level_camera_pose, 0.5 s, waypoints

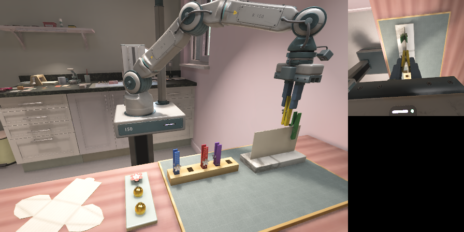R 362 143 509, 0 100 1, 28 1 -96, 17. Base. Camera 363, 0 33 94, 100 1 0
R590536377500600501528501404017 B500500500

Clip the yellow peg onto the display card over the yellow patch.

R591544377500600501529501404016
